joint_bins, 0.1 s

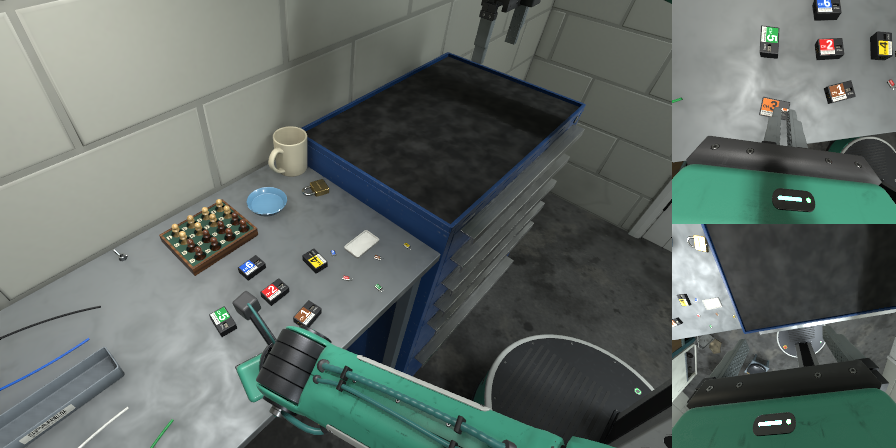R joints 101 1 -76 75 -83 106 -103, 568 108 1242, 0 0 -100, 0 -100 0, 110. L joints 98 92 -120 82 113 -41 -37, 520 702 939, 50 -14 -85, -26 -97 1, 10. Torso joints 706. Camera 260 849 1545, 47 -51 -72, -72 -70 3

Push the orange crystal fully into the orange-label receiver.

128 128 128 128 128 128 128 255 127 128 128 129 125 130 134 13 128
